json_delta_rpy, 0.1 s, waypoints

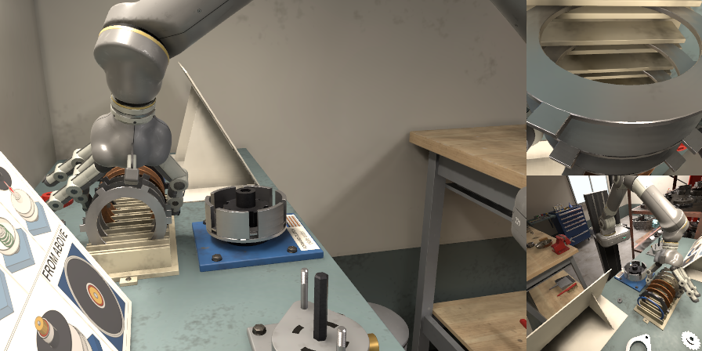R 757 -38 74, 28 -35 -89, 92 37 15, 111, tips 0 -71 176, 30 121 161, 0 63 178, -30 124 158. Base. Camera 424 640 332, 16 -95 -29, -99 -16 -2

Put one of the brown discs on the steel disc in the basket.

{"arm": {"position": {"x": -0.2, "y": 0.1, "z": -0.1}, "grip": 0.62, "thumb": {"thumb_x": 0.0, "thumb_y": 11.4, "thumb_z": 1.1}, "index": {"index_x": 0.0, "index_y": -9.1, "index_z": 6.7}, "middle": {"middle_x": 0.0, "middle_y": -16.4, "middle_z": -0.1}, "ring": {"ring_x": 0.0, "ring_y": -10.7, "ring_z": 8.8}}, "base": {"forward": 0.6, "left": 0.0, "turn_left": 0.0}}
